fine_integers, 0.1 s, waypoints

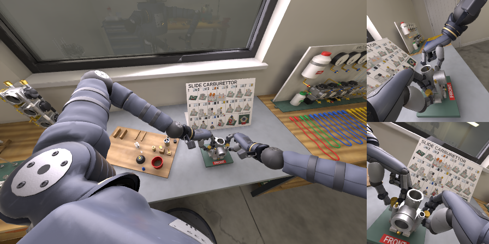R 515 25 86, 2 36 -93, 78 58 24, 12, tips 15 34 124, 24 61 125, 6 61 125, -10 43 56, -22 42 51. L 452 103 86, 4 -41 -91, -86 45 -24, 11, tips 16 -35 124, 24 -59 125, 6 -61 125, -10 -43 56, -22 -42 51. Base. Head 32 48. Camera 117 42 630, 56 36 -74, 54 -84 0
51452,2463,8569,-12874,-26642,-5054,1174,1532,3411,12399,2423,6093,12536,614,6079,12472,-1047,4266,5574,-2209,4207,5078,45214,10276,8567,14543,-25229,5718,1054,1563,-3450,12360,2364,-5926,12481,563,-6082,12492,-1034,-4276,5590,-2193,-4202,5079,0,0,0,5660,8383

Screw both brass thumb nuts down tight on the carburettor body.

51445,2455,8726,-12378,-26847,-5122,0,1531,3608,12299,2423,5890,12435,614,5981,12371,-1021,4234,5589,-2170,4204,5080,45214,10276,8567,15129,-24966,5787,0,1462,-3829,12269,2300,-5803,12388,562,-5877,12392,-1055,-4307,5577,-2153,-4200,5071,0,1,3,5547,8383
